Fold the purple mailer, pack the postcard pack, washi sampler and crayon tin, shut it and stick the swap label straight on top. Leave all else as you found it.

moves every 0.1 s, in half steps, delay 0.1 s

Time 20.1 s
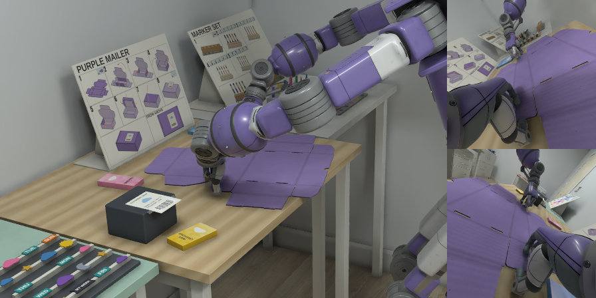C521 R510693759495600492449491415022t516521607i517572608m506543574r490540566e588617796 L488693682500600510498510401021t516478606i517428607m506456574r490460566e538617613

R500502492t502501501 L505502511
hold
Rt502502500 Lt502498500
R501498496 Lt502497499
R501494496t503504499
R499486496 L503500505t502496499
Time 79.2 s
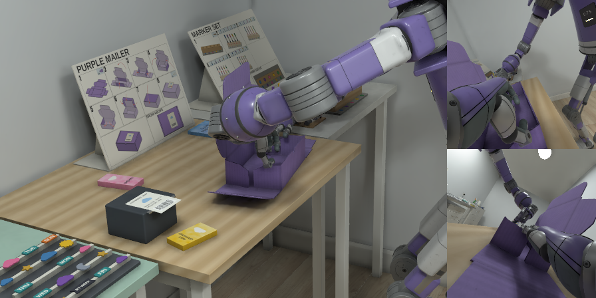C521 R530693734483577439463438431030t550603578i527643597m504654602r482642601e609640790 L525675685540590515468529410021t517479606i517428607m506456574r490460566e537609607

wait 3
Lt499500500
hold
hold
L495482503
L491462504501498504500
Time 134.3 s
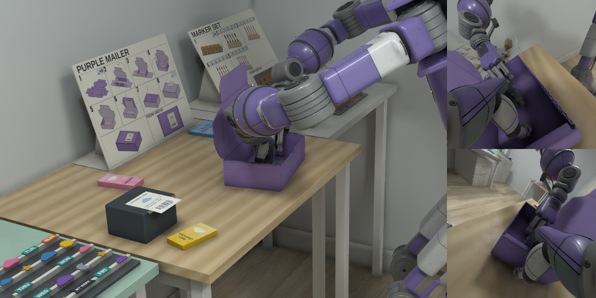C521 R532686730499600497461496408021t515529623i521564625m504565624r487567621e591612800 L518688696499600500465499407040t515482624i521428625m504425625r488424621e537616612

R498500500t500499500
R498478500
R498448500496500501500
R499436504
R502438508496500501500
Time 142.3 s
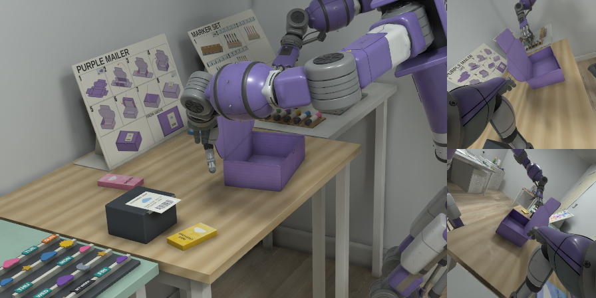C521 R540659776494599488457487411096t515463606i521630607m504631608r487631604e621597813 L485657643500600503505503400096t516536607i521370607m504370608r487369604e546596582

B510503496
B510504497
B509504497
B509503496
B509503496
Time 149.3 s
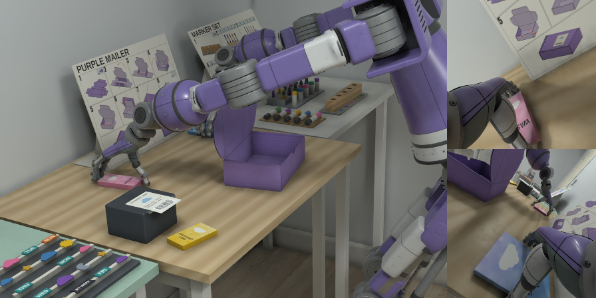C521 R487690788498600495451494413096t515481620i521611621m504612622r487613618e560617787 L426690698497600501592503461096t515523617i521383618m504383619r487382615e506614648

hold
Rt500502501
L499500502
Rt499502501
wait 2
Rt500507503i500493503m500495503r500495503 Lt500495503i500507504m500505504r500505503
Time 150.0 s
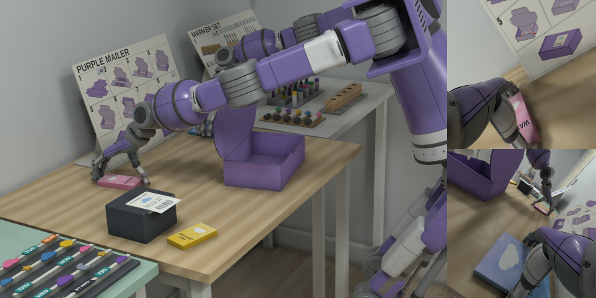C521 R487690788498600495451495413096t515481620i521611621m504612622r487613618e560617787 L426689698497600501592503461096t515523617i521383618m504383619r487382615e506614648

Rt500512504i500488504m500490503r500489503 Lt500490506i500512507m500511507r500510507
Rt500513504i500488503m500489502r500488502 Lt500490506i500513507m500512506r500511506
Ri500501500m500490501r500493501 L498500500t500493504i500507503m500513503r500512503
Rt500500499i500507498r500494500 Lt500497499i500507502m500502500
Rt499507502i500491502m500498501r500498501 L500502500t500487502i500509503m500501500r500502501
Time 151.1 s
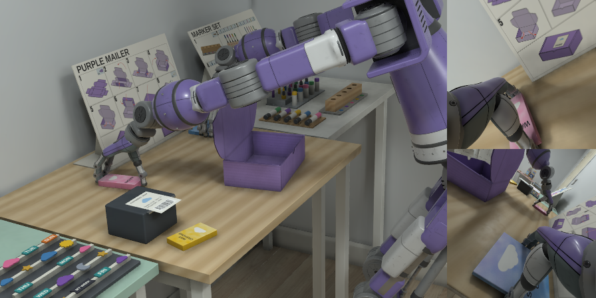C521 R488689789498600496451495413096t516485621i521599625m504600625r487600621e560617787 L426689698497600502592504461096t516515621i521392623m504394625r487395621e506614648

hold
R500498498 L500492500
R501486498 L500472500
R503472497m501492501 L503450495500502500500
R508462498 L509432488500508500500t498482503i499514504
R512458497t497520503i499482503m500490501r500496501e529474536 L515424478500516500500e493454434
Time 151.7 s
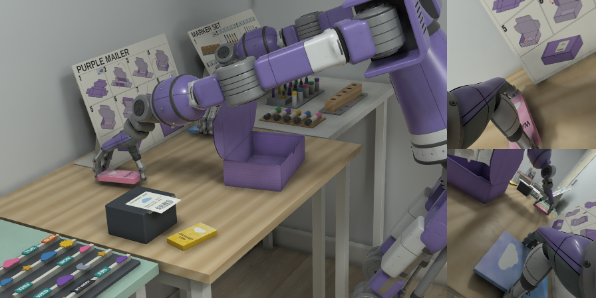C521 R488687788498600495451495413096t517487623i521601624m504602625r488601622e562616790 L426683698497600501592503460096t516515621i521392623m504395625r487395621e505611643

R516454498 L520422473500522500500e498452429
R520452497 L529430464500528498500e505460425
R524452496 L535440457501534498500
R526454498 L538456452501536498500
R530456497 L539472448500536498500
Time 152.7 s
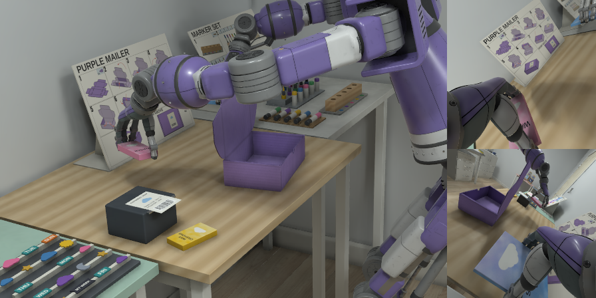C521 R503664787497600495451494413096t516487622i521601625m504601625r487602622e585604808 L443660675498600503555503417096t515515621i521392623m504395625r488395621e512600607

R563494495e560482519 L552496449501538498500
R563496495t498519503r500495501 L561498453502536500500e531492456
R565496495 L575500453500536498500
R565498497 L588498455500536498500
R565498497 L595500457500536498500
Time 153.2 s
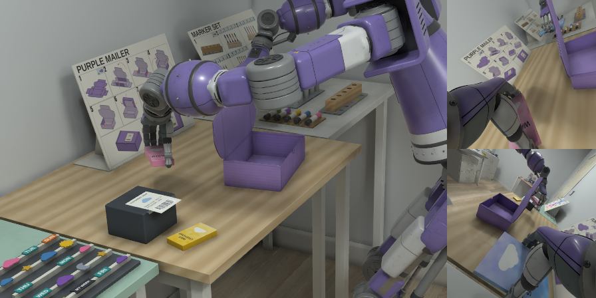C521 R520662785497600495451494413096t515487622i521601625m504601625r488602622e602599813 L459659661499600503523503403096t515515621i521392623m504395625r488395621e521599593

R563498495 L597502459500536498500
R565498495 L598502461500536498500
R550498496 L577500469501528498500
R524500498t499519503r500496501 L538500485
L507502496
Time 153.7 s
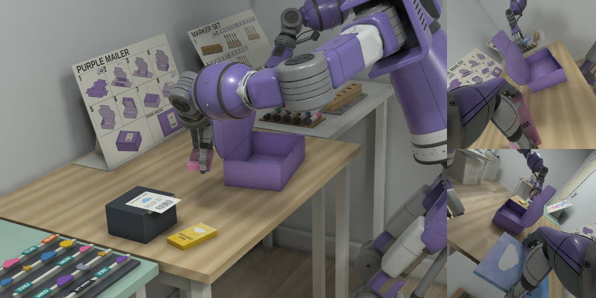C521 R537661784497600495451494413096t515487622i521601625m504601625r488602622e618595813 L484658651500600503491503400096t515515621i521392623m504395625r488395621e535596581

hold
hold
B498502499
R500498500 B494508498
B488516496
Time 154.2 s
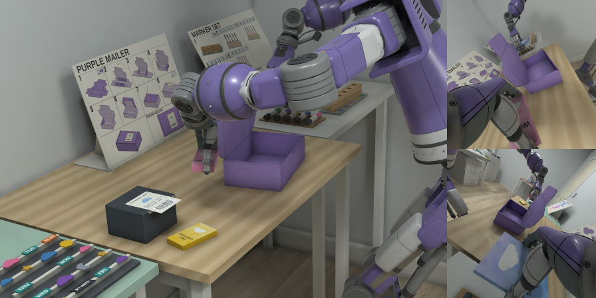C521 R538662784497600495451494413096t515487622i521601625m504601625r487602622e618595813 L485659650501600503491503401096t515515621i521392623m504395625r488395621e535596580

B483524494
B480529493
B478530493
B479528493
Rt500518503i500481502 Li499513504m501504501r500506502 B483524493
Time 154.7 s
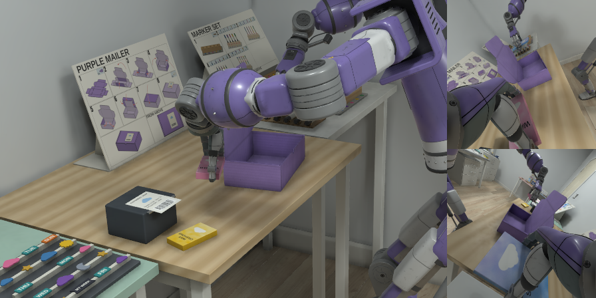C521 R544661770497600495449494414096t515487622i521601625m504601625r487602622e626595798 L489659637501600503488504401096t515515621i521392623m504395625r488395621e537596567

L500500502 B487518495
B493509498
hold
Lm501505500r500505501
hold
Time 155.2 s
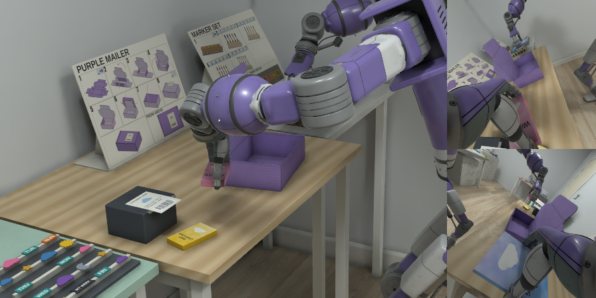C521 R549661761497600495447494415096t517486622i521601625m504601625r487601622e630595788 L492659629501600504487504401096t515515621i521392623m504394626r487395622e539596558

Rt497518503m500491501r500497500
hold
hold
hold
R489502472500516500500
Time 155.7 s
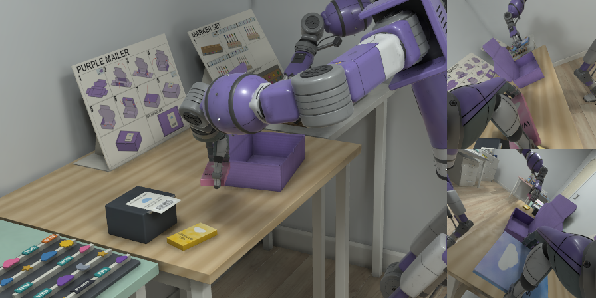C521 R549661762497600495448494415096t516486622i521600625m504601625r487601621e630595788 L491659630501600503487504401096t515515621i521392623m504395625r487395622e539596559

R480504443500532500500
R478506433500538500500
R476506432500540500500r500496501
R476504434500538502500
R478504433500538502500
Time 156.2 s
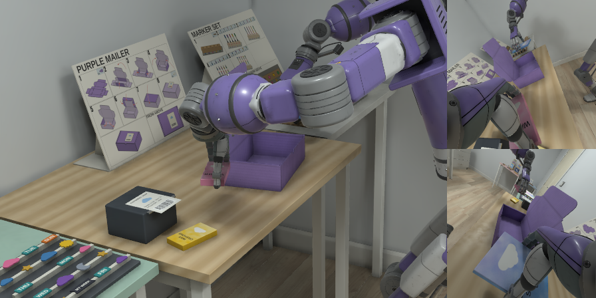C521 R544663749497600496427495432096t516486622i521600625m504601625r487601621e629596788 L491659630501600503487504401096t515515621i521392623m504395625r487395622e539596559

R479504435500538502500 Lt498481504i500512504r501505501
R477502438500538500500
R474500442499538502500
R473502445499540502500
R473502447500540502500e435542487
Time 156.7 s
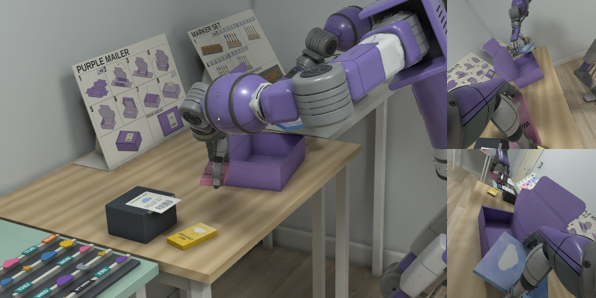C521 R537664732495600498408495462096t516486622i521600625m504601625r487601622e620603788 L491659630501600503487503401096t515515621i521393624m504395625r488395622e539596559

R474500451500540502500
R474498451500540500500
R474500451500538500500
R474500451500538502500
R472504451500538500500t497517503r501497500 Lt500481503i499511503m500505500r500506502
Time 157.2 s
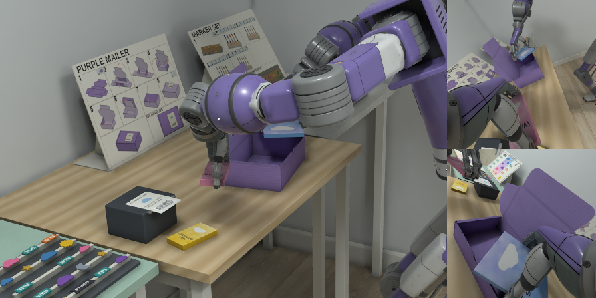C521 R530664718494600500400494498096t516486622i521600625m504601625r487601622e601616781 L491659630501600503487503401096t515515621i521392623m504394625r488394621e539596559

R469510454500536500500
R467520454502536500500e427544433
R469536464502528500500e447536441 Lt498483503i500514504m500507501
R472548476500518500500r500496501e471530457
R485554489500510500500e494526477
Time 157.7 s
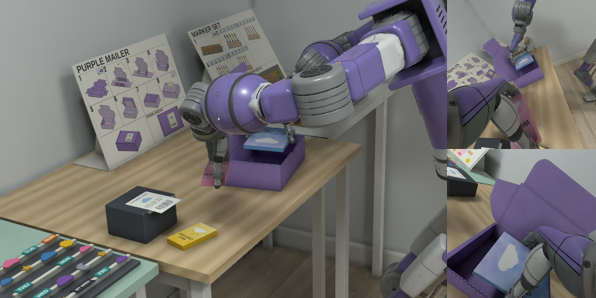C521 R521669706494600502405494531096t515486622i522600625m504601625r488601621e581629765 L491659630501600503487503401096t516513622i521391623m504393625r487393622e539596559

R495556497e509522488
R500554500e515518494
R502552500e513518495
R502542500e511514495 Lt497483503i500513504r501506502
R500526500e508508498
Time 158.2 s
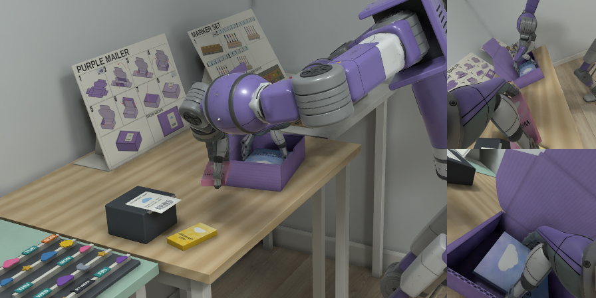C521 R519683704495600502407494536096t515486622i522600625m504601625r488601622e583635761 L491659630501600503487503401096t516514622i521392623m504393625r487394622e539596559

R500512500
Rt499517503i499482502
R500500500
hold
Rt500513503i499486502m500494500r500497500
Rt500504501i500495501m500498500r500499500
Rt500499500i500501500m500501500r500501500
Ri500501500m500501500r500502500
Rt499500500i500502500m500502500r500502500 Lt496483502
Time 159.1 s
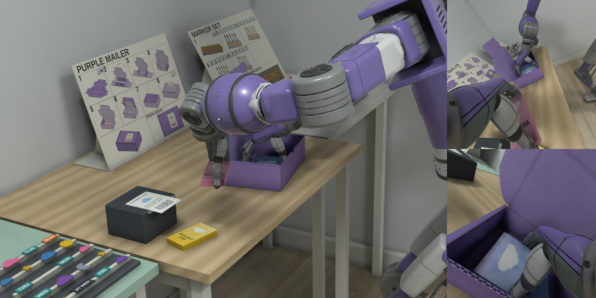C521 R519688704495600502407494535096t516483621i521601624m504601625r488602621e583636760 L491659630501600503487504401096t516514622i521391623m504393625r488393622e539596559

Rt500499500i500502500m500502500r500503500
Rt500498499i500505499m500506499r500505499
Rt500499499i500506498r500505499
Rt500501500i500503499
Rt500502500
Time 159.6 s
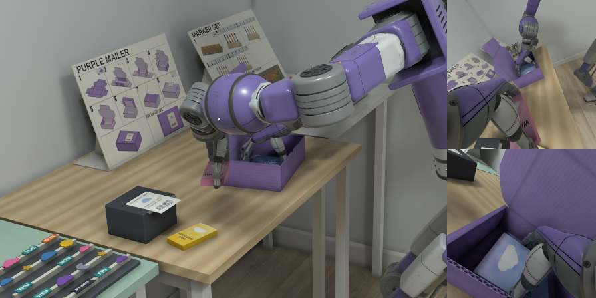C521 R519688704495600502407494536096t515482621i521607623m504606625r488607621e583636760 L491659630501600503487504401096t515513621i521391623m504393625r488393622e539596559

Rt500502500m500503499 Lt498484503r500507502
Rt500502501
Rt501501501
Rt500501500i500499500
Rt500506501i499496501m500498500
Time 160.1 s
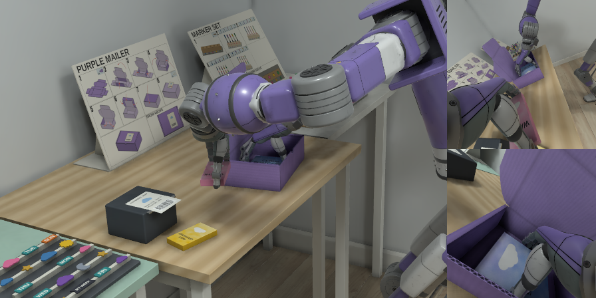C521 R519688704495600502407494536096t515485622i521608623m504608624r488609620e583636760 L491659630501600503487504401096t514514621i521392623m504394625r487394622e539596559

Rt500510503i499494502m500497501
Rt500513503i500493502m500495501r500494501
Rt500517503i500491503m500495501
Rt500512502i500493502m500497500 Lt500483503i500512504
R500496500t500506502i500496502m500498501
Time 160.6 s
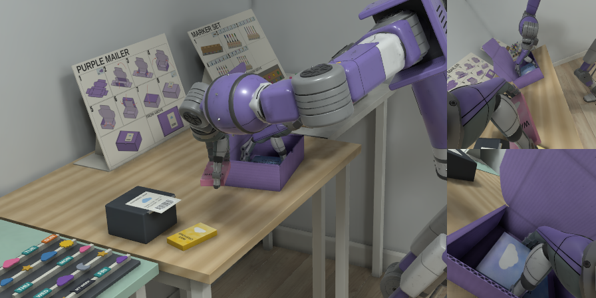C521 R519688704495600502407494536096t515490623i521605624m504606625r488605621e583636760 L491659630501600503487504401096t514514621i521392623m504394625r487394622e539596559

R500470500t500502501i500497501m500499501
R500438500t500501501i500498501
R500422502500498500500i500494502m500495501r500499500e482472512
R505422505500494500500t500497499i500503499m500501500r500504500e486466520
R519432518500484500500t500495499i500506498m500505499r500506499e509460537
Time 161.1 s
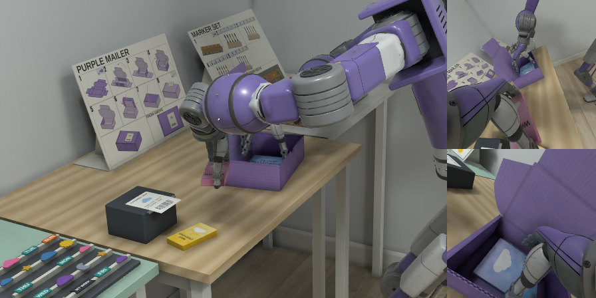C521 R519679704494600502407494535096t515491624i521603625m504605626r488603621e581632762 L491659630501600503487504401096t516514621i521391623m504394625r487394622e539596559

R519462518500486500500
hold
hold
R510486516500486500500
R520470534500470500500
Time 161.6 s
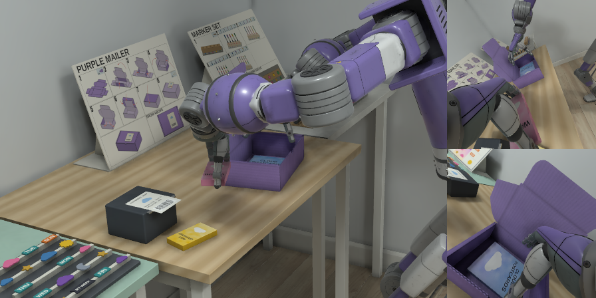C521 R522667707494600501404494528096t516486622i521608623m504609625r488609620e583627767 L491659630501600503487504401096t516514621i521391623m504394625r487394622e539596559

R523470546499464502500
R521482544497466505500 L504500507
R516488543496466507500 L519504539500506500500
R515490546494466508500 L536508576500510500500
R515492548494466508500 L542508593500512500500t497483503r501505501
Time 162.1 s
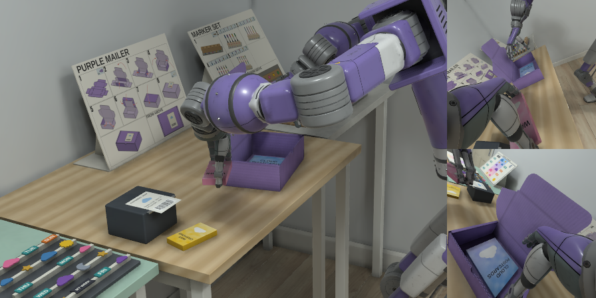C521 R527662717491600499400491500096t516486622i521608623m504609625r488609620e601615782 L492659632501600503487504401096t516514621i521391623m504394625r487394622e538596559

R515494548494466508500 L545508594500512500500
R513494548494466508500 L544508592500512502500e461516542
R513494548494468508500 L544508590500512502500e460514547
R515494546494468508500 L542506593500512500500e457518553
R514494544494468508500 L540508591502510500500e458522559
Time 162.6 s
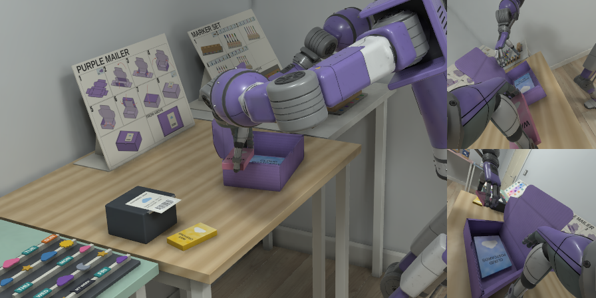C521 R532659730485598488408482466096t516486622i521608623m504609625r488609620e621602788 L506662659501600503474503404096t515514621i521392623m504394625r488394622e527601570

R511492547494468510500 L532506591502508500500e460520565
R511492545496470509500 L523504587500508500500t499483503
R511494545496470507500 L520506592500506502500
R514496542496468507500 L517506597500504502500
R513492544494464510500 L513508598
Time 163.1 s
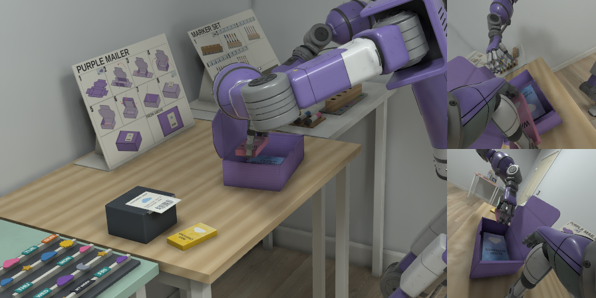C521 R535658743482596479423473443096t516486622i521608623m504609625r488609620e629596788 L514664684501600503466503406096t515514621i521392623m504394625r488394622e517607589

R513492546494464508500 L509514588502502500500e479512583
R513492546494464508500 L504526571502502500500
R513494544494466510500 L498540546
R513494546494466510500 L498554525
R513492546496466507500 L498556509t500483503r500505501
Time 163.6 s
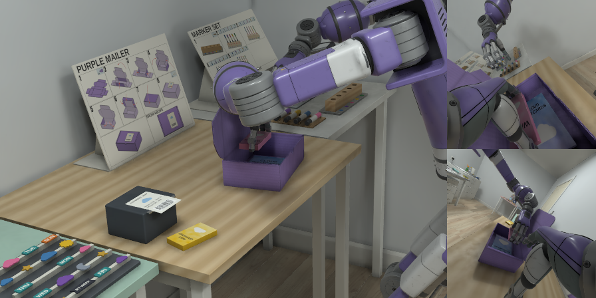C521 R539655755482593468448463423096t516486622i521608623m504609625r488609620e627599788 L516670705502600503464503407096t515514621i521392623m504394625r488394622e512612610

R508494533497474505500 L500552502
R503500514 L500548500
L500540500
L501528498
L500516498
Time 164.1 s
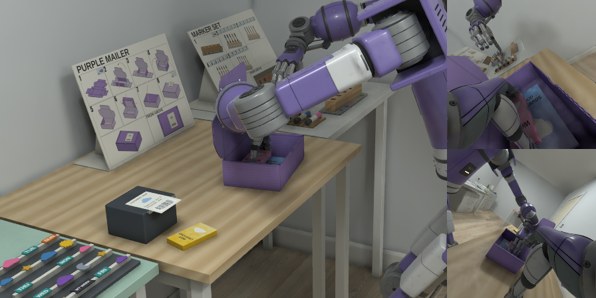C521 R541654762484591462465459416096t516486622i521608623m504609625r488609620e622601788 L516682707502600503464503407096t516514621i521392623m504394625r488394622e515619613

L500506500
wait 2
Lt499488503i500508503m500505501r500503501
Lt500497501i500502501m500501500r500501500
Lt500501500i500499500m500499500r500499500
Lt500501499i500498499m500498499r500498499
Lt500501499i500498499m500498499r500498499
Lt500502498i500497498m500497499r500497498
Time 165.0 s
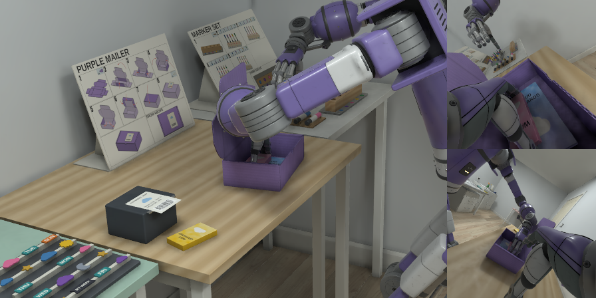C521 R541654762484591463464460416096t516486622i521608623m504609625r488609620e622601788 L516685707501600504465504407096t516517621i521390623m504392625r488392622e515620613

Lt501505497i500490494m500494496r500493496
Lt499505497i500490493m500494496
Lt499502499i500491494
Lt501499500i500502499
L500500500t502499501i500504502
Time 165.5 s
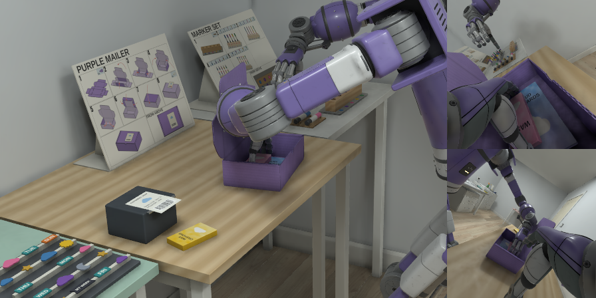C521 R541654762484591463464460416096t516486622i521608623m504609625r488609620e622601788 L516685707501600503465504407096t515522617i521381617m504385620r488385617e515620613

hold
Lt499500500
Lt498500500
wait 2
L500466500e491478496
L500434498e485460489
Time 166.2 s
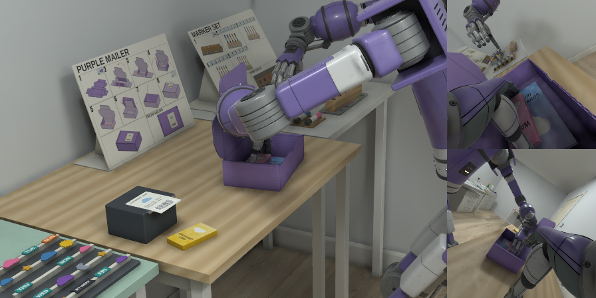C521 R541654762484591463464460416096t516486622i521608623m504609625r488609620e622601788 L516685707501600503465504407096t515521618i521385619m504385620r488385617e515620613

L500420492
L503422477
L502432446498502500500
L499446418498504500500
L489466402500508498500
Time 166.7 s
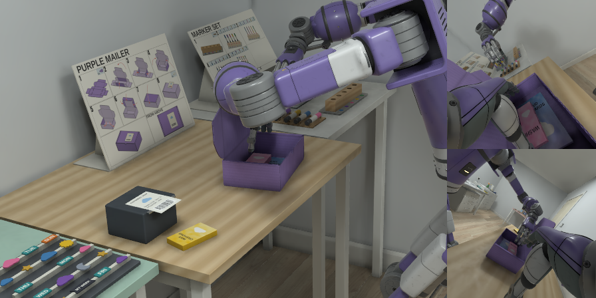C521 R541654762484591463464459416096t516486622i521608623m504609625r488609620e622601788 L516666701501600503464503407096t515521618i521385619m504385620r488385617e512610605

L480486398500512498500e526480418
L475496393498516499500e529480423
L472498391498516499500e532484429
L474500391500516498500e536486434
L473500393500516500500
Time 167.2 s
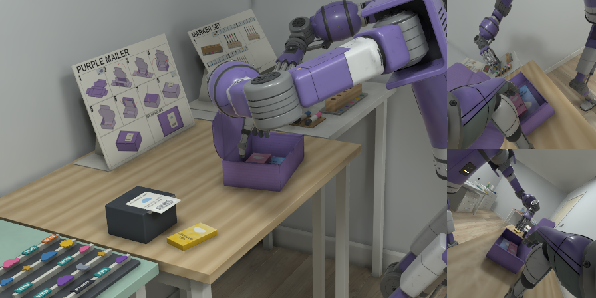C521 R541654762484591463464459416096t516486622i521608623m504609625r488609620e622601788 L511661672501600502454503411096t515521618i521385619m504385620r488385617e520604582

L465500397500516500500
R500500500 L460504399498516499500
L450506403498516499500
L444510402498516499500
L443510409500516500500e501494496
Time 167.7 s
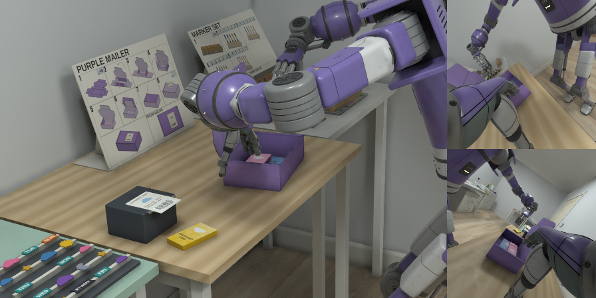C521 R541654762484591463464460416096t516486622i521608623m504609625r488609620e622601788 L501661644502600503441503419096t515521618i521385619m504385620r488385617e528602570

L439510406498516500500e495494503
L440508409498514500500e490498511
L443512415498514500500
L448530428498512500500
L453550447498510500500
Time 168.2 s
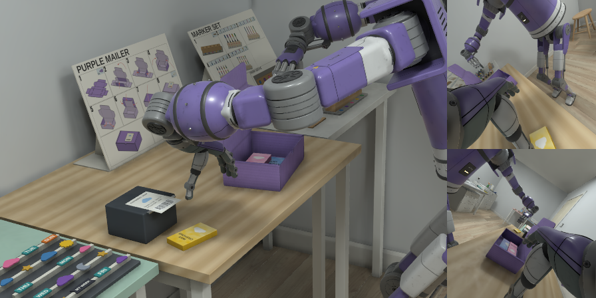C521 R541654762484591463464460416096t516486622i521608623m504609625r488609620e622601788 L485663619502600503430504428096t515521618i521385619m504385620r488385617e527601571

L464564478
L474570496
L488546503
hold
hold
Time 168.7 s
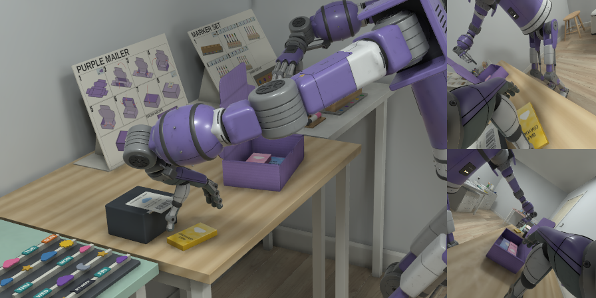C521 R541654762484592463464460416096t516486622i521608623m504609625r488609620e622601788 L476677613503600503427504432096t515521618i521385619m504385620r488385617e521608582

L500502500
L498506500
L495522503500502500500
L493538504498504500500
L495540503
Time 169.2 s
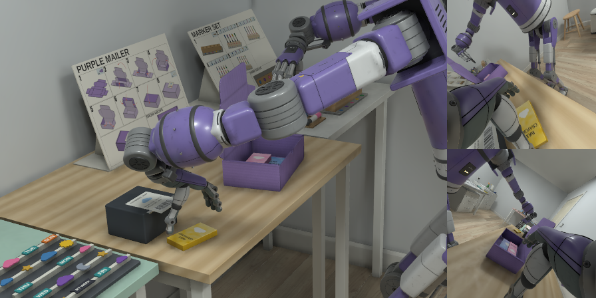C521 R541654762484591463464460416096t516486622i521608623m504609625r488609620e622601788 L476680613502600502427503432096t515521618i521385619m504385620r488385617e520609583

L496534501
L500530500
L500524500
L500514500
hold
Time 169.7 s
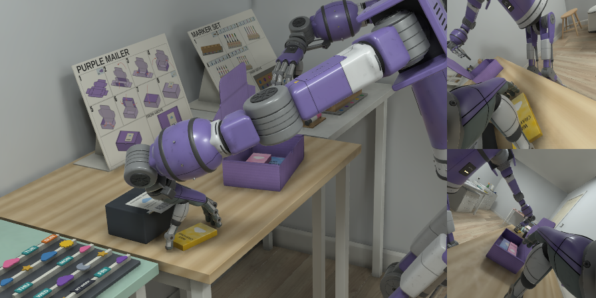C521 R541654762484591463464460416096t516486622i521608623m504609625r488609620e622601788 L475688613502600501426502433096t515521618i521385619m504385620r488385617e519614590

hold
hold
Lt500495503i500506504m500505503r500506504
Lt500490505i500511506m500510505r500512504
Lt500490505i500515505m500511504r500514503
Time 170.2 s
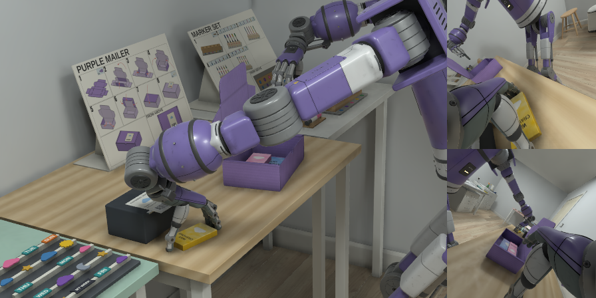C521 R541654762484591463464460416096t516486622i521608623m504609625r488609620e622601788 L475690613502600501426502433096t515519620i521388621m504388622r488388619e519615590

Lt500490504i500514503m500511503r500511501
Lt500491502i500497499m500511501r500506501
Lt500502499m500510501r500501500
Lm500507501
Li500498499m500507501
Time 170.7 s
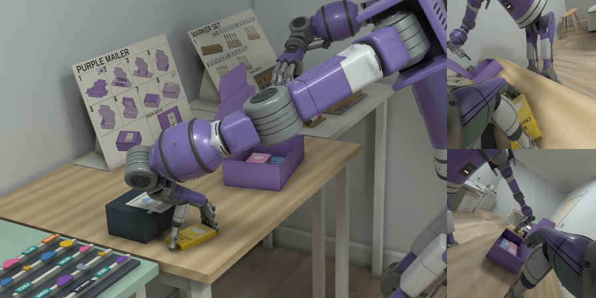C521 R541654762484591463464460416096t516486622i521608623m504609625r488609620e622601788 L475689614502600502426503433096t515514622i521393624m504399624r487400621e519614590

hold
hold
Lm500506501
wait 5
Lt500494502i500502501m500502501r500502501
Lt500486504i500507502m500505501r500503501
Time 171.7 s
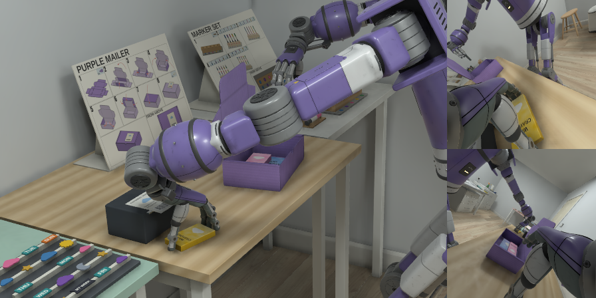C521 R541654762484591463464460416096t516486622i521608623m504609625r488609620e622601788 L475689614502600502426503433096t515516621i521392623m504400625r488400621e519614590

Lt500478505i499511503m500507501r500504501
Lt500479504i500510502m500509500
Lt500476504i500512503m500516499
Lt500475504
hold
